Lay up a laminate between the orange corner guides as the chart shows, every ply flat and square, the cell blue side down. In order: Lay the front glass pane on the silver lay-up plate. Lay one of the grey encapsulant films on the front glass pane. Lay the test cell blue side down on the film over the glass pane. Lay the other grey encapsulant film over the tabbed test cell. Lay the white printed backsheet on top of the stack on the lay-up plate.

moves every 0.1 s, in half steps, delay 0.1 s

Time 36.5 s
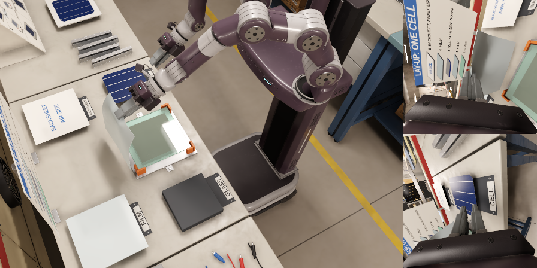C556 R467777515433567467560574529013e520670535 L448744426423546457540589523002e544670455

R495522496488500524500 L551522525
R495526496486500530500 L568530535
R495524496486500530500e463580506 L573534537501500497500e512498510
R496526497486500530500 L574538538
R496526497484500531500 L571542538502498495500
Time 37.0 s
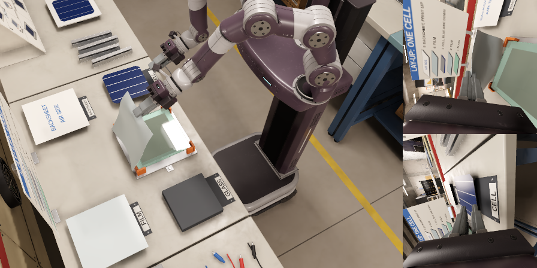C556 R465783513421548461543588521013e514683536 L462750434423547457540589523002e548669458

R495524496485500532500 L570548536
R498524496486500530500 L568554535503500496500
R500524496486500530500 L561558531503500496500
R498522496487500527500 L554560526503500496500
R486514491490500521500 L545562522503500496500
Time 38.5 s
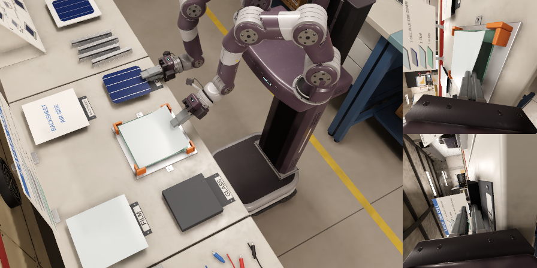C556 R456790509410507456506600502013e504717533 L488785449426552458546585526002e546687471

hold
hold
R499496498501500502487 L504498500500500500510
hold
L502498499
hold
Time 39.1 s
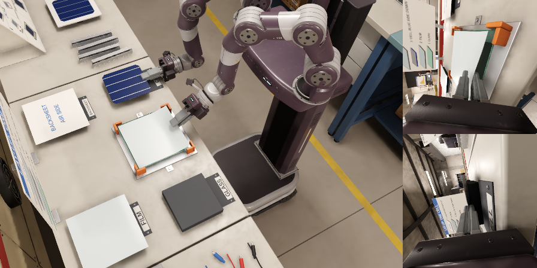C556 R456790509411507456506600503000e504717534 L489785449426552458546585526012e546687471

R499494498 L503498501
R499472498499502498500 L514498506e513500504
R501448497495502496500 L529498512
R505436488475502486500 L538498516
R510440481451504476500 L539498518
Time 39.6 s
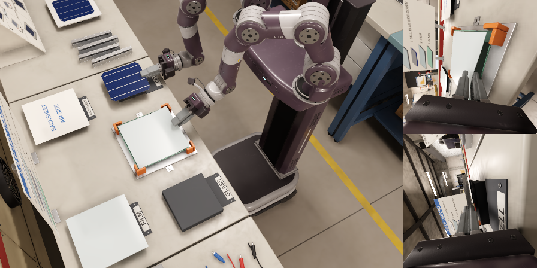C556 R456785509410507456508600501000e504711533 L491785450426552458546585526012e548687472

R512444476439506469500 L530492514
R512452471433504467500 L521484505
R516456465431504466500 L518472482503500496500
R520460460431506466500 L523462457505502493500
R526466450433506467500 L525452431506502490500
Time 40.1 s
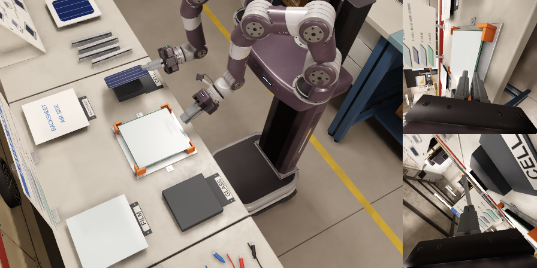C556 R458771502411509456533580450000e507697527 L498781452427554458547584526012e552683473

R532470441433506467500 L523450414505500488500
R537474436432506465500 L508460402504500491500
R538478433432506465500 L492476394
R538484433431506466500 L483488389
R538492433431506466500 L477492390
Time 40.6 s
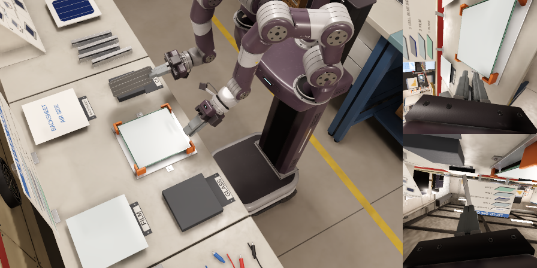C556 R466764487411511455546523414000e516689511 L501771429430561462553579529012e558670453

R537502432432506465500 L475494391
R537510432432506465500 L475496391
R538514433431506466500 L474496389
R537516436432506465500 L473498390
R534520440432506465500 L466504396
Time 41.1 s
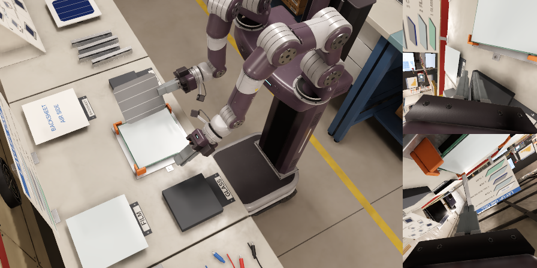C556 R476765469412510454536454419000e529690497 L494770399430561462553579529012e559672434

R530526444432506465500 L458514405497498504500
R526530450432506463500 L446528418497498506500
R525532453432506465500 L439538430496500509500
R524534456434506464500 L434544442494500510500
R522536459440504466500 L434548451492500511500
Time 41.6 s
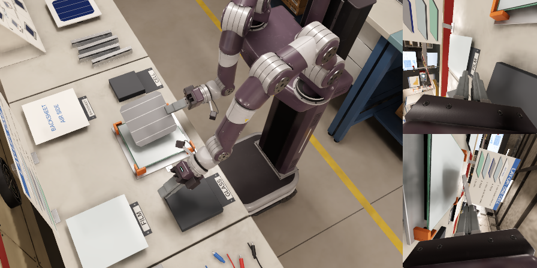C556 R484774452412510454506405469000e540700489 L480778373428557461550582528012e552689418

R516540474459502478500 L441542461494500510500
R510542488479500490500 L454532472496500509500
R504526500 L473516487
R502508504499500498500 L491504500
hold
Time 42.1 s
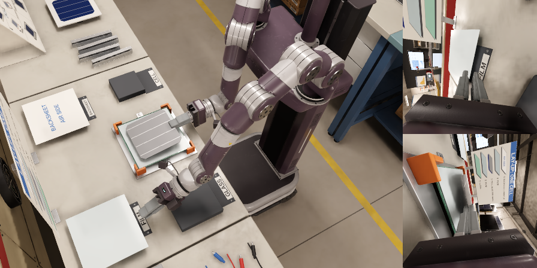C556 R486783447412510453492401495000e542709486 L469787364425551459545586525012e548703415

hold
L499498503
hold
L497498504
R499498503 L496498505
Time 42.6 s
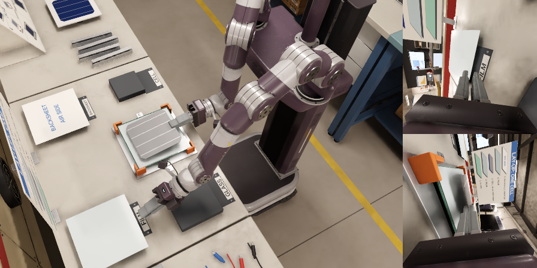C556 R486783447412511453491401494000e542709486 L468787364424551459545586525012e548704415

hold
hold
hold
R499502503498500501500 L489510497500500500504
R497506504 L479520490
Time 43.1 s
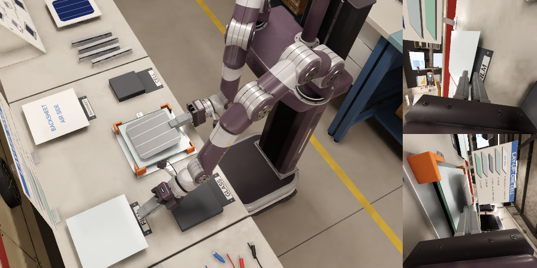C556 R486783447412511453491401494000e542709486 L468787364424551459544586525012e547704415

R497508504 L474520489
R499508503 L471510488
L474504489
L478498491498500501500
L486484494497500504500
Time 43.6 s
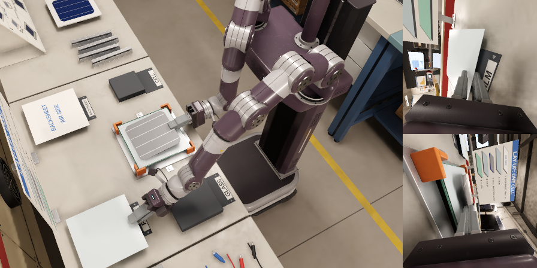C556 R486785447412510453491401495000e541711486 L460791360424551459545586525016e545712414

L493472499497500506500
L496468500497500506500
L498472501497500506500
hold
L501492502
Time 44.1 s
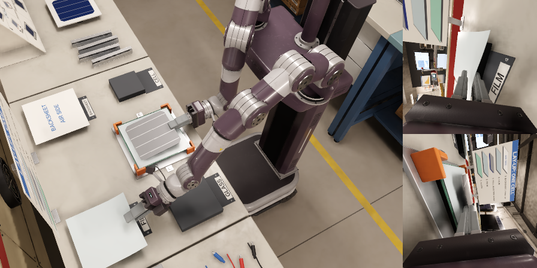C556 R486785447412510453491401495000e541711486 L458785359422546457540589522016e544711414

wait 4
R504498503 L502496504
hold
L502496504
hold
hold
R502498504500502500512 L502498504500500500484
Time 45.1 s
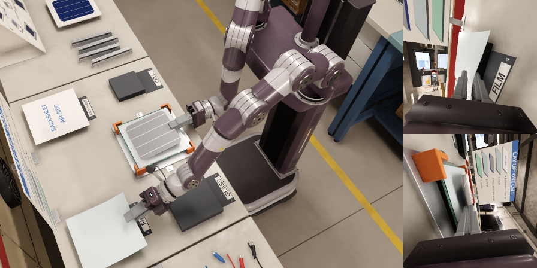C556 R486785447412510453491401495000e542711486 L459785359422546457540589522016e545710414

hold
hold
L501496502
R499498503503498492500
R499500503510498479500
R499502503514500470500
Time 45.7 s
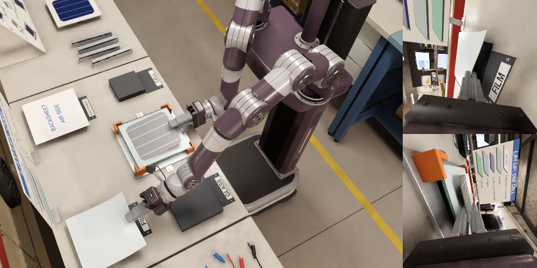C556 R486785448413512453489401494012e542709486 L459785359422546458540589522002e545710414

R501502502517500468500
R503500501517500468500
R502500504517500468500
R505500506512500476500
R514498511507500487500
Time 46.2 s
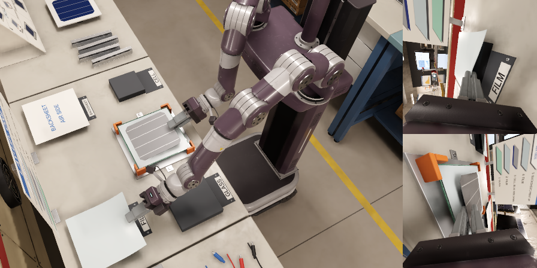C556 R486786448421545458461411479012e539692489 L459785359422546458540589522002e545710414

R523496513 L498482501497500504500
R526498516 L495456498495500507500
R526494516 L489430497494500510500
R523484515501500497500 L487414496493500513500
R513472525502500495500 L491402500493500513500
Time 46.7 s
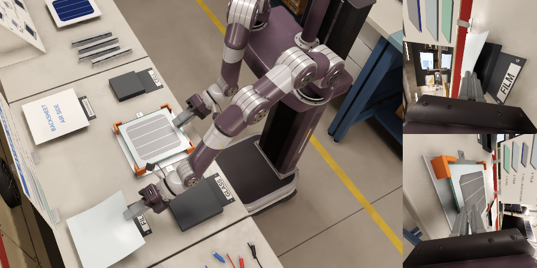C556 R492785451423549459457413477012e543688490 L457775358420540456535592519002e545703415

R497464542504500491500 L500394509496500509500
R479458560507500487500 L508394528
R464452575508500485500 L514402549
R442458575507502487500 L513420572
R419472565504502491500 L506436589501500497500
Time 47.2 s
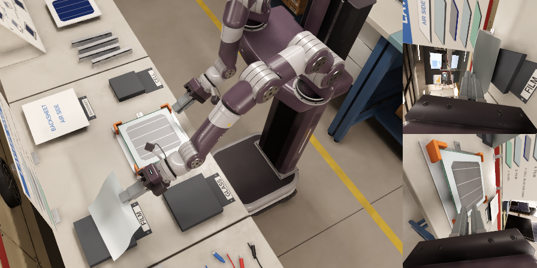C556 R489776462428557461449418473012e539675501 L458751363418534455530594517002e549686420

R400484551 L495460599502500495500
R394492543502500499500 L483482606503500494500
R391494538 L476496611505500493500
R393494537 L476498611503500494500
R394496539 L477496613503502494500
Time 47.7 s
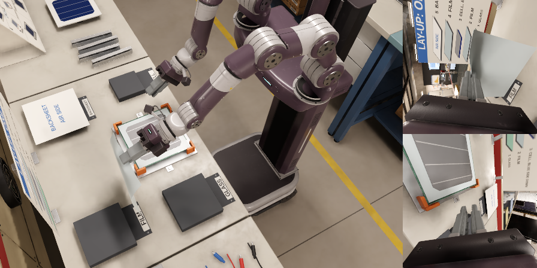C556 R464772475431562462446421471012e525672513 L455742389420539455534592519002e550673435

R394496539 L479498612503502494500
R394502530 L480500605503500494500
R395512518497502504500 L482504592503500494500
R399524505497502506500 L486508577
R405534491497500508500 L492510563503500496500
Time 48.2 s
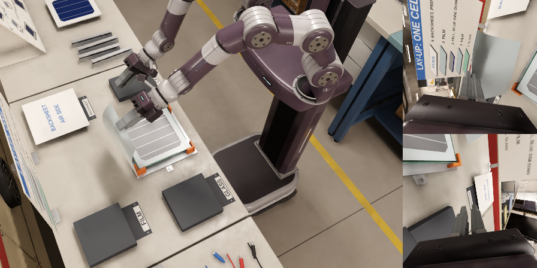C556 R436773483431561462446421472012e510678519 L449742417422545457539589522002e546669450

R413540480497500511500 L498508544
R421546473495500512500 L501502520
R429544471494500510500 L502498504
R442536476496500509500
R462524484497502506500
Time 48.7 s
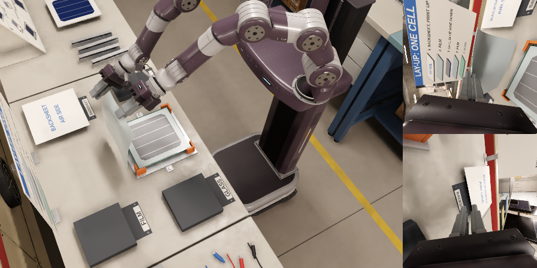C556 R412785478427554459452416474012e496699517 L448744427423547457541589523002e544670455

hold
R499498498499500503500
hold
hold
hold
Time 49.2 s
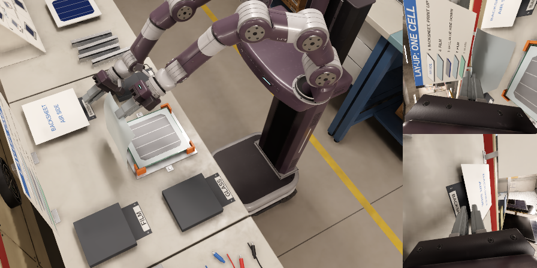C556 R407788476425552459454414476012e494706516 L448743427423546457541589523002e544670455

hold
R503498496 L504498495
R504498495 L504498495
hold
hold
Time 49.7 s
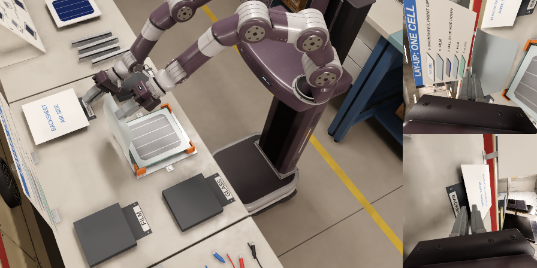C556 R407789476425552459454414476012e494706515 L448744426423547457541589523002e544670454

hold
hold
hold
R502496499
hold
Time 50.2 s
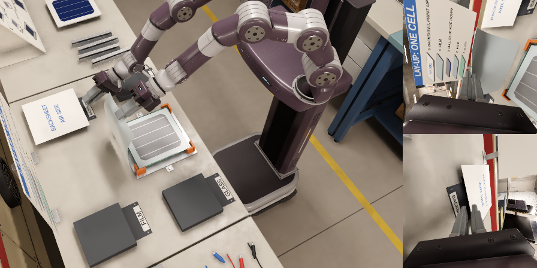C556 R407789475425552459454414476012e494706515 L448744426423547457541589523002e544670454

hold
hold
hold
hold
hold
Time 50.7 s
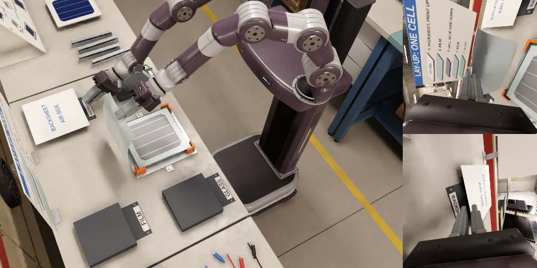C556 R407789475425552459454414476012e494706515 L448744426423547457541589523002e544670454

hold
hold
hold
R491506496497500506504 L526510511
R478514489495500512500 L551520525
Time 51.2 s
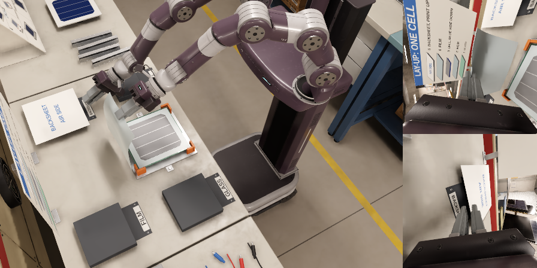C556 R406789475424550458456413477016e494708515 L450745427423547457541588523002e545670455

R475514486495500512500 L568528535
R475508486496500509500 L574534538
R477504485 L574538538501500497500
R479500486499500503500 L574542538503500496500
R486488491497500504500 L571548538503500496500
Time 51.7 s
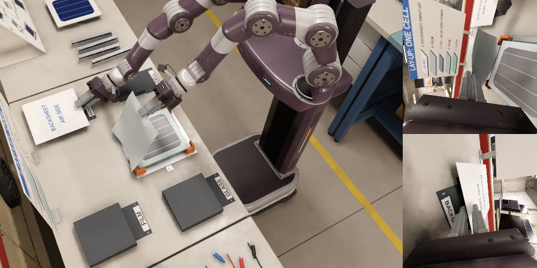C556 R399792471421544457461410479016e492718514 L468754437423548458542588523002e551668460

R496476497497500504500 L567552533503500496500
R500470500498500505500 L559556531503500496500
R502472499 L553560529503500496500
R502484499499500503500 L545562522501500497500
L539560518501500497500
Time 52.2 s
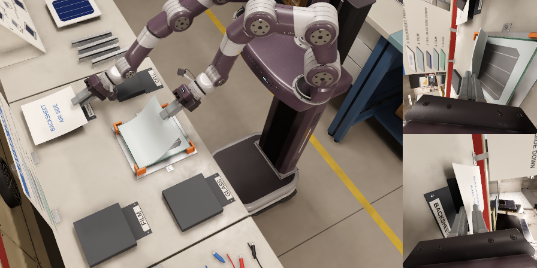C556 R398787471420541456464409481016e492715514 L482770445424551458544586525002e550676466

L531556516503500496500
L527554513
L523548510
L518540509
L511522503
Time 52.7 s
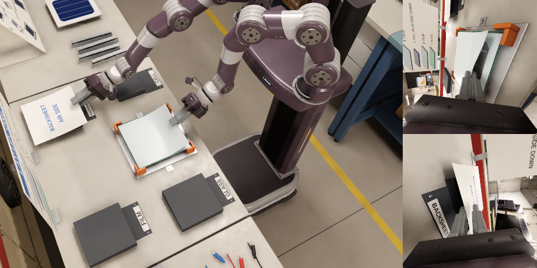C556 R398787471420541456464409481016e492715514 L488782448425552459545585526002e548684469

L505506502
R504498498
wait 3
R503496501
hold
R504496500
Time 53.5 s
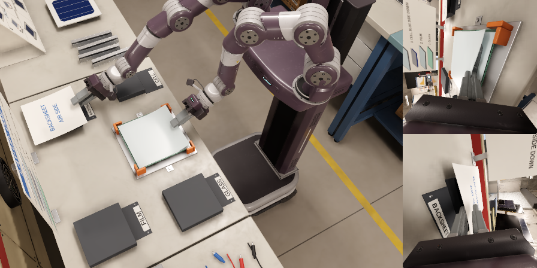C556 R398787471420541456464409481016e492715514 L488784449425552459545585526002e547687470

hold
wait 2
R503498501500500500484 L504498498500500500510
hold
hold
R502496499
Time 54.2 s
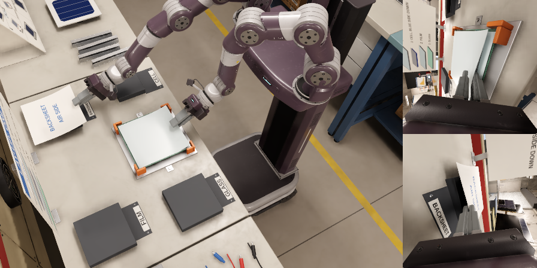C556 R398787471420541456464409481002e492715514 L488784448425552459545585526012e547687470

R501482497499500503500 L509498504
R498456496497500504500 L522498511
R502428499497500506500 L531498516
R511408503497500506500 L536498517
R530402505497500506500 L535496516
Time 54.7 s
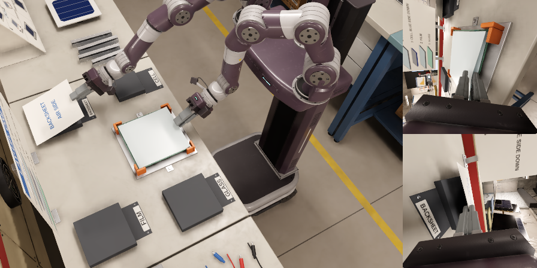C556 R398776471419537455467407483002e492709514 L493784451425552459546585526012e548686472

R555408501e544416507 L526490511e508498507
R577424492499500503500 L523480497501500497500
R594444481 L528470476503500494500
R602464467 L541462457505500488500
R603478456 L550454440508500485500
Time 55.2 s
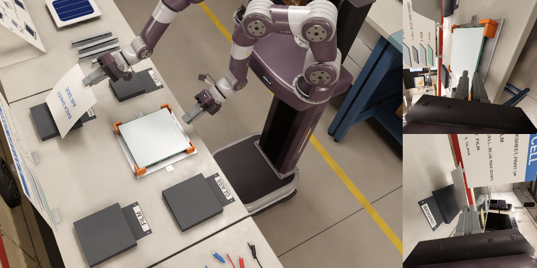C556 R415757469417534455470406484002e505687515 L500780450427555460548583527012e552681472

R603490447 L555452433508500485500
R604494444 L560456429507498487500
R601496443 L563462427505498488500
R601496443 L565468426503498489500
R602496445 L567474425504500491500
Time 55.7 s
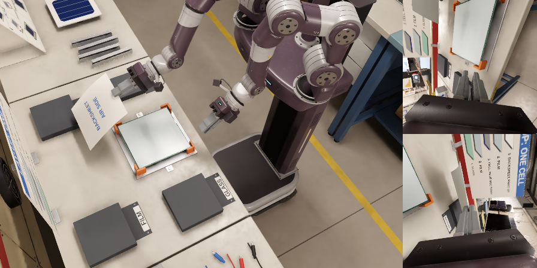C556 R442754455417534455470406484002e520678508 L516768432434566464558575532012e564664456

R603496447 L567474425504500491500
R597498452 L567474425503498492500
R586500462 L566474428503498492500
R575502475 L557476437503498492500
R564502485 L546480449
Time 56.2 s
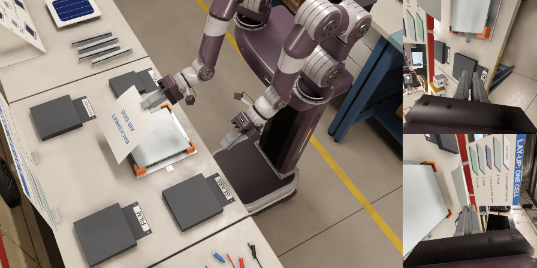C556 R467754443417534455470406484002e533675501 L533762412439572467563569535012e580654442

R546502492 L530488467500498496500
R521500498 L512494485
hold
hold
hold
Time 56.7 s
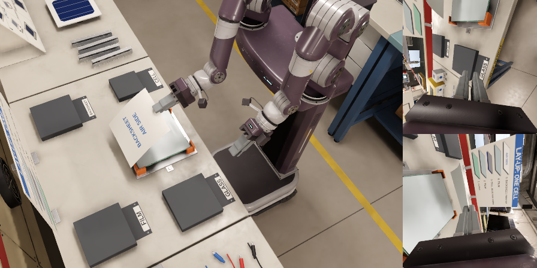C556 R474754441417534455470406484002e538674499 L538760406441574467565567536012e585651439

L503498501500500500500
hold
R501500502 L501498502
hold
hold
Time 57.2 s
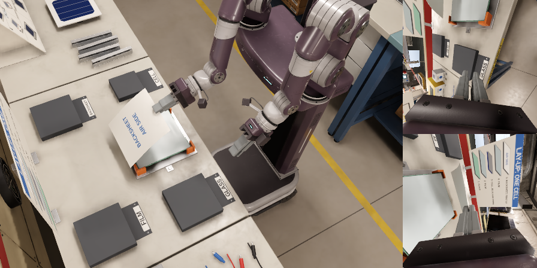C556 R474754441417534455470406484002e538674499 L539760406441574467565567536012e586651439

hold
hold
R517516511 L501498502500500500540
R533536521 L501498502500500500540
R541548524 L501498502500500500539
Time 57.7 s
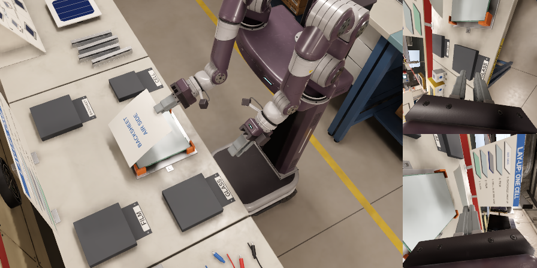C556 R476757443417534455470406484002e539675498 L538760406441574467565567536036e585651439

R539550523
R532542519
R523534515502500499500
R521540514
R521550514503500496500
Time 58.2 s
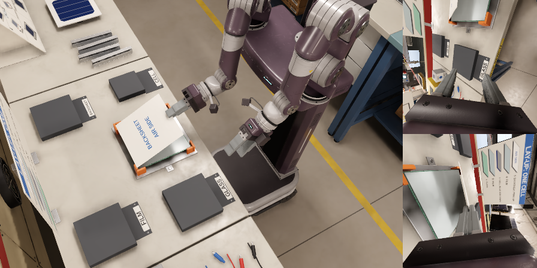C556 R485769447417535456470406483002e542682495 L538760406441574467565567536060e585651439

R520554512502500495500
R516554510502500495500
R514550509502500495500
R511542508502500495500
R507524505
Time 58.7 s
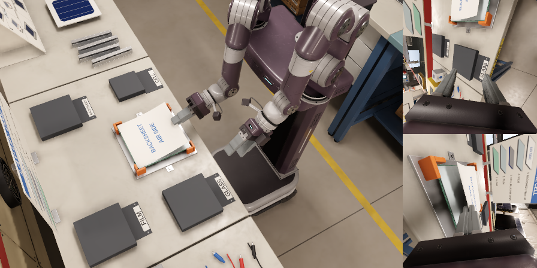C556 R489784450419539457465408482002e542693491 L538760406441574467565567536060e585651439

R504508503502498499500
hold
hold
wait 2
L500498504
L501498506
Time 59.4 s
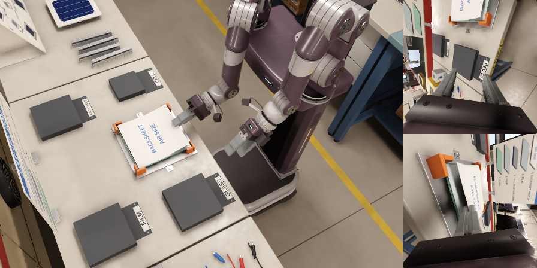C556 R490785450419540456465408480002e542694491 L538760406441574467565567536060e585651439

hold
hold
hold
R501498502500500500510
hold
hold
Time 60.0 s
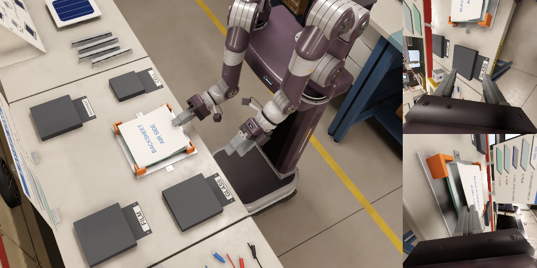C556 R490785450419540457465408480012e542694491 L538760407441574467565567536060e586651439

hold
R508498507
R520498512
R530498518
R533498521
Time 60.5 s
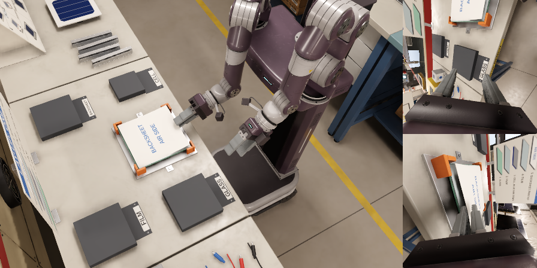C556 R493785452420540456465408480012e545693491 L538760407441574467565567536060e585651439

R532494519
R523490515
R514482513501500497500
R504476521504502491500
R501468529508502485500
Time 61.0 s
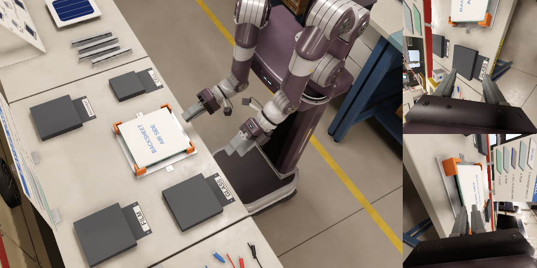C556 R499781456421543457462410479012e548688493 L538760407441574467565567536060e585651439

R500464536510500481500
R502464535510500481500
R502470530509500482500
R501480520505500488500
hold
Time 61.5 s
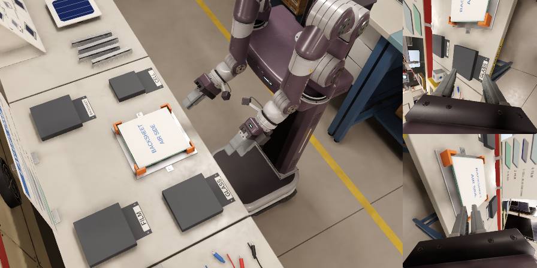C556 R499774463428557461450418473012e547674501 L538760407441574467565567536060e585651439

hold
R498498501
hold
R498492514501500497540
R499482537503500494540
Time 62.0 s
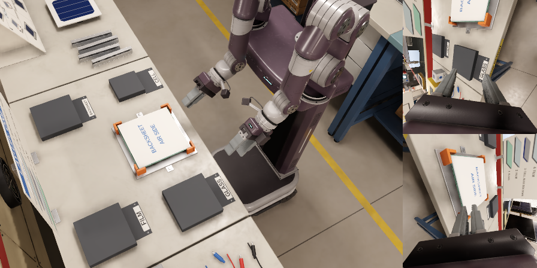C556 R499773464429558461449419472013e546672502 L538760407441574467565567536060e586651439

R495470561506500490533
R494460580509502486500
R492456590508502485500
R493456591508502485500
R495460581509502486500
